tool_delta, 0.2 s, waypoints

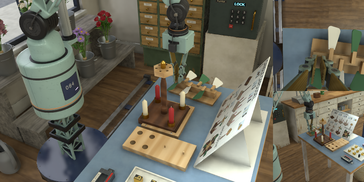R 147 755 1151, 1 100 2, 82 0 -57, 11. Camera 1666, -4 58 81, 100 7 0

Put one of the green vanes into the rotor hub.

R500500500501499500489
